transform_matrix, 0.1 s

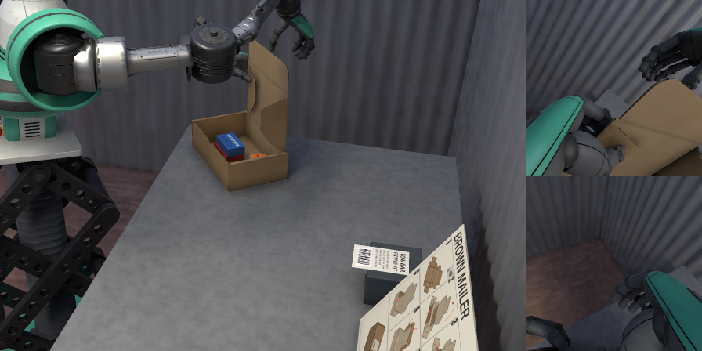R 643 13 1073, -22 34 -92, 98 5 -21, 60, tips 15 10 124, 21 85 125, 4 84 126, -13 85 121, -27 87 109. L 572 58 979, 4 -96 -26, -100 -4 0, 2, tips 16 -41 122, 23 -58 125, 4 -59 124, -12 -60 122, -26 -60 109. Base. Camera -170 -1472 1727, 39 75 -53, 90 -44 4
right matrix: 0.027 0.976 -0.215 0.643 0.941 0.048 0.336 0.013 0.338 -0.212 -0.917 1.073; gripper: 0.060; thumb: 0.015 0.010 0.124; index: 0.021 0.085 0.125; middle: 0.004 0.084 0.126; ring: -0.013 0.085 0.121; little: -0.027 0.087 0.109
left matrix: 0.010 -0.999 0.040 0.572 -0.263 -0.042 -0.964 0.058 0.965 -0.001 -0.263 0.979; gripper: 0.002; thumb: 0.016 -0.041 0.122; index: 0.023 -0.058 0.125; middle: 0.004 -0.059 0.124; ring: -0.012 -0.060 0.122; little: -0.026 -0.060 0.109
base: 0.000 0.000 0.000

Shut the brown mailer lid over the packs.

right matrix: 0.052 0.977 -0.207 0.631 0.940 0.023 0.341 0.006 0.338 -0.212 -0.917 1.074; thumb: 0.015 0.009 0.124
left matrix: 0.015 -0.998 0.057 0.572 -0.263 -0.059 -0.963 0.058 0.965 -0.001 -0.263 0.978; gripper: 0.000; thumb: 0.022 -0.074 0.104; index: 0.019 -0.035 0.114; middle: 0.004 -0.050 0.120; ring: -0.012 -0.054 0.119; little: -0.026 -0.059 0.109
